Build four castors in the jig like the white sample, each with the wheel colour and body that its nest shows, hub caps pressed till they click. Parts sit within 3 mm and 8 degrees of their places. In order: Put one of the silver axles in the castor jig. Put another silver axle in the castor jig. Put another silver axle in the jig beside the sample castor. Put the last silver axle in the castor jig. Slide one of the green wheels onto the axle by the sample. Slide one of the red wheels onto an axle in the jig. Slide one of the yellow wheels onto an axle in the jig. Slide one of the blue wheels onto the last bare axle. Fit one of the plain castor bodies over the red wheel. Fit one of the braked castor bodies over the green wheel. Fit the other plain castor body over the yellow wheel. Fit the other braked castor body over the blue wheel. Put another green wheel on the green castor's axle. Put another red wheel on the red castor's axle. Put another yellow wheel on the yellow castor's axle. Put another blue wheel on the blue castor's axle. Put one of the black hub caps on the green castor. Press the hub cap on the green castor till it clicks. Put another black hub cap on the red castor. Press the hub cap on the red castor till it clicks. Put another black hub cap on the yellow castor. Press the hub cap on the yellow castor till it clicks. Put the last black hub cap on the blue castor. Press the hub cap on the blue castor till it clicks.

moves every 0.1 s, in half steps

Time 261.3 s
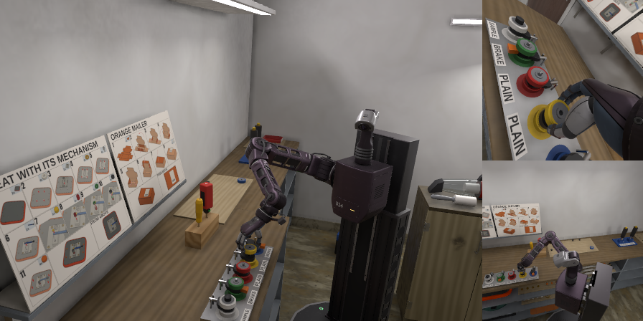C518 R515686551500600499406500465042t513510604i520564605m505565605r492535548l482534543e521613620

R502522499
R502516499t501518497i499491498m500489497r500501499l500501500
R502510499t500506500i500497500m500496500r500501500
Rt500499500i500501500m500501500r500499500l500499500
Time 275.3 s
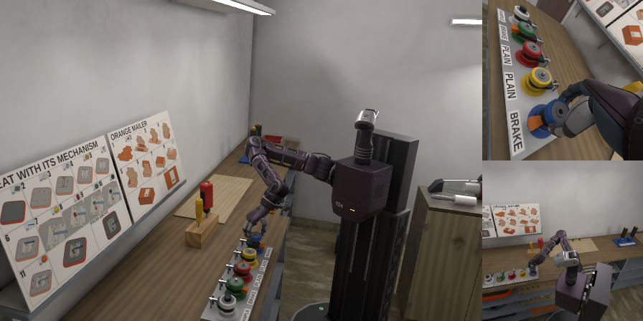C518 R521685574500600500410500457042t513512605i520566605m505567605r492535547l482535543e520618644

hold
hold
R503510501
R503520501
R502522499
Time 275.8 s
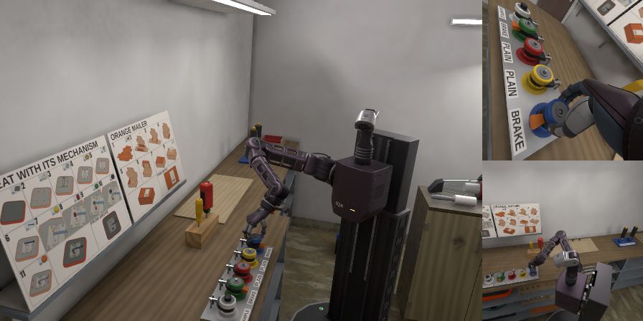C518 R521687574500600500410500457042t513512605i520566605m505567605r492535547l482535543e520619644

R502516499t500518497i499491499m500490498r500501500
R502510499t500506500i500497500m500497500
R502506499t500499500i500501500m500501500r500499500
Rt500497500i500503500m500503500r500499500
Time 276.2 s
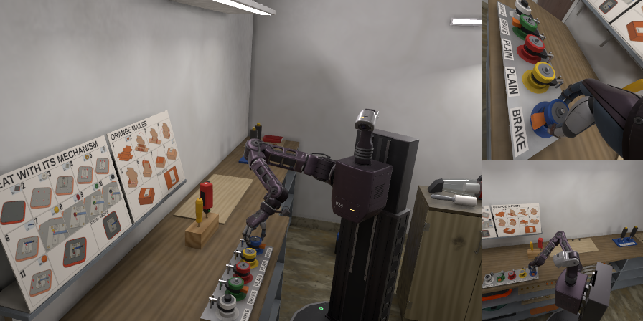C518 R521690574500600500410500457045t513510605i521568605m505568606r492535547l482535543e519621643

Rt500496500i500505500m500505500
Rt500494500i500507500m500507500r500499503l500500502
Rt500496500i500504500m500504500l500499503
Rt500498500r500499506l500499505
